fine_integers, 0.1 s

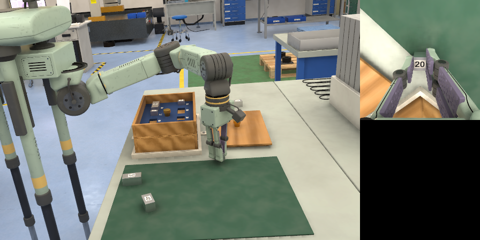R 706 -257 883, 0 0 -100, -69 -72 0, 19. Base. Camera 654 -1160 1357, -5 92 -38, 100 3 -8
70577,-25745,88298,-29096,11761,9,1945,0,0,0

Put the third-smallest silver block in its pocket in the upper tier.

70316,-25673,92355,-29155,11638,-15,1147,12,-1,0
